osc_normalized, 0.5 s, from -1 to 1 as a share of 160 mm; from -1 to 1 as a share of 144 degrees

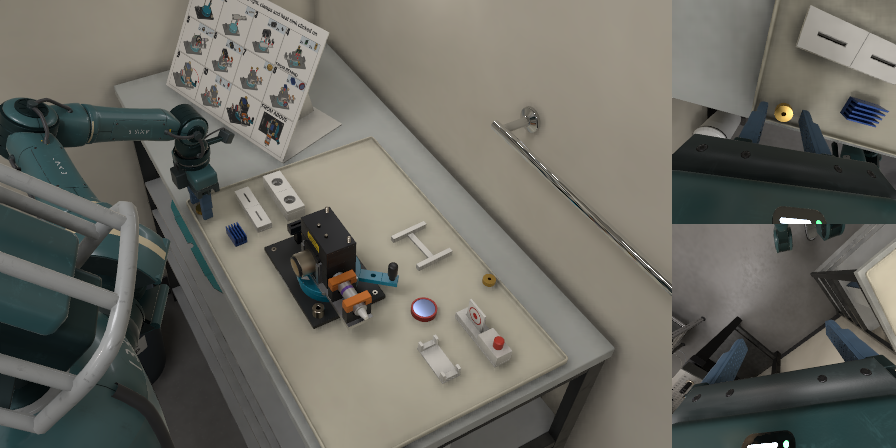R 371 -189 1168, 0 0 -100, 0 100 0, 110. L 65 660 876, -1 0 -100, 57 -82 0, 44. Base. Camera 363 -400 1935, -1 69 -72, 100 2 0

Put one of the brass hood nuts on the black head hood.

[0.000, 0.000, 0.000, 0.000, 0.000, 0.000, -1.00, -0.001, 0.001, -0.029, 0.000, 0.000, 0.000, 0.92, 0.000, 0.000, 0.000]
